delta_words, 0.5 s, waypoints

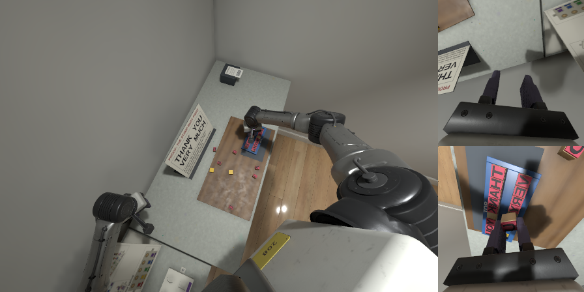R 194 872 424, 13 99 -7, -99 13 -3, 23. L -299 668 7, 0 100 0, -77 0 -64, 40. Base. Head -40 69. Camera 966, 0 93 36, 100 0 0

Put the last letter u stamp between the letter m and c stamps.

R right 25 down 20 away 50 tipaway 4 cw 26 tipright 3 close 23 L right 0 tipaway 0 B500499500 E502500
